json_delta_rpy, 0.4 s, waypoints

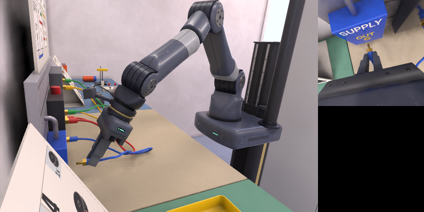R 694 238 939, 50 -1 -87, 0 -100 1, 14. Base. Camera 755 705 1209, -42 -86 -27, -90 42 7

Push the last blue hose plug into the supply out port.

{"arm": {"position": {"x": 6.8, "y": -1.0, "z": -6.3}, "rotation": {"roll": 0.3, "pitch": -0.3, "yaw": 0.0}, "grip": 0.00}, "base": {"forward": -0.1, "left": 0.0, "turn_left": 0.0}}
